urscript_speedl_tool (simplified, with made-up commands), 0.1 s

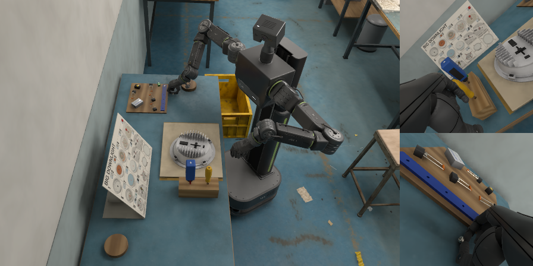R -100 1425 1641, -7 100 0, -99 -7 8, 0, tips 15 32 90, 16 44 91, 6 37 58, -8 34 52, -18 33 47. L 235 1189 966, 0 100 0, 99 0 11, 25, tips 13 -13 105, 13 -65 105, 5 -36 63, -8 -34 55, -18 -33 50. Base. Camera 1410, 4 74 68, 100 -5 0

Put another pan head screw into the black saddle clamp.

right: speedl(in_tool([0.000, 0.000, 0.000, 0.00, 0.00, 0.00]), a=5)
right: rq_move(255)
right: set_thumb([0.000, 0.000, 0.000])
right: set_index([0.000, 0.000, 0.000])
right: set_middle([0.000, 0.000, 0.000])
right: set_ring([0.000, 0.000, 0.000])
right: set_little([0.000, 0.000, 0.000])
left: speedl(in_tool([0.000, 0.000, 0.000, 0.00, 0.00, 0.00]), a=5)
left: rq_move(174)
left: set_thumb([0.000, 0.000, 0.000])
left: set_index([0.000, 0.000, 0.000])
left: set_middle([0.000, 0.000, 0.000])
left: set_ring([0.000, 0.000, 0.000])
left: set_little([0.000, 0.000, 0.000])
set_base([0.000, 0.000, 0.00])
